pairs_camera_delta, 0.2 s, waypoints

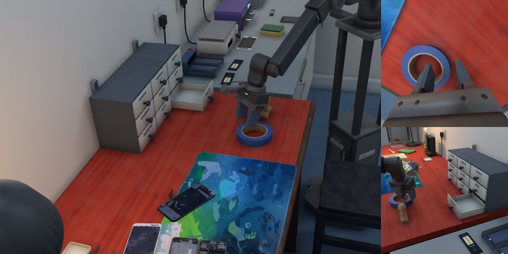R 178 -27 1474, -19 89 41, -50 -45 74, 46. Camera 855, -8 -83 -56

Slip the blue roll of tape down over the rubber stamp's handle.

position x=+1 y=+13 z=+9 rotation rx=-0.1 ry=+0.0 rz=+0.1
